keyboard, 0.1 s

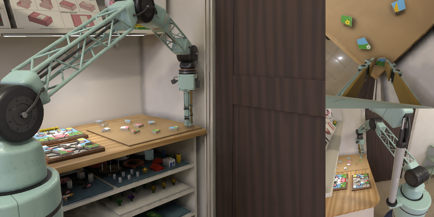R 122 381 1689, 0 100 0, 24 0 97, 40. Base. Camera 425, -1 18 98, 100 3 0

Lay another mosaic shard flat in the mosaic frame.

> a6 r5 s4 x10
